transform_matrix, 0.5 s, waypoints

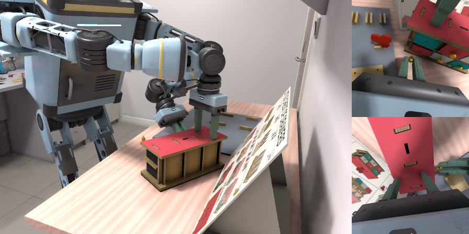R 581 72 117, 0 0 -100, -98 17 0, 57. L 475 108 48, 75 -1 -66, -1 -100 0, 12. Base. Camera 1037 -539 426, -65 68 -33, 72 70 3
right matrix: -0.173 -0.985 0.001 0.581 -0.985 0.173 0.000 0.072 0.000 -0.001 -1.000 0.117; gripper: 0.057
left matrix: 0.659 -0.010 0.752 0.475 -0.008 -1.000 -0.007 0.108 0.752 -0.001 -0.659 0.048; gripper: 0.012
base: 0.000 0.000 0.000

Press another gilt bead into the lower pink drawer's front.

right matrix: -0.173 -0.985 0.000 0.581 -0.985 0.173 0.000 0.071 0.000 0.000 -1.000 0.113
left matrix: 0.541 -0.172 0.824 0.493 -0.093 -0.985 -0.145 0.085 0.836 0.002 -0.548 0.030; gripper: 0.000
